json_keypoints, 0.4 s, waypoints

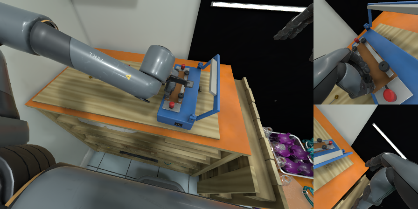R 522 -303 320, 0 0 -100, 97 26 0, 96, tips 17 -13 122, 29 106 123, 6 107 125, -18 107 121. L 477 31 113, 0 1 -100, -99 17 0, 26, tips 16 -25 123, 25 -68 125, 6 -68 125, -13 -40 62. Base. Camera 123 15 482, 59 12 -80, 19 -98 0
{"right": {"points": [522.5, -302.5, 440.5, 466.2, -317.8, 320.6, 578.3, -287.8, 320.3], "thumb": [16.9, -12.8, 121.9], "index": [29.1, 106.0, 123.5], "middle": [5.6, 107.0, 124.6], "ring": [-18.0, 106.9, 121.1]}, "left": {"points": [477.4, 29.0, 232.6, 454.4, 34.5, 112.7, 499.9, 26.6, 112.5], "thumb": [16.5, -25.4, 123.4], "index": [25.4, -68.1, 124.8], "middle": [5.6, -68.0, 124.6], "ring": [-13.2, -40.4, 61.7]}, "base": [0.0, 0.0, 0.000]}

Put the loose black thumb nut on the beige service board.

{"right": {"points": [522.5, -302.6, 440.2, 466.2, -318.1, 320.4, 578.3, -288.1, 320.1], "thumb": [16.8, -12.7, 121.9], "index": [29.1, 105.9, 123.5], "ring": [-18.0, 106.8, 121.1]}, "left": {"points": [477.2, 31.7, 231.5, 462.5, 50.8, 111.7, 490.6, 14.1, 111.3], "thumb": [16.8, -25.3, 123.4], "index": [25.2, -68.1, 124.8], "middle": [5.6, -68.8, 124.6], "ring": [-13.1, -40.1, 66.7]}}
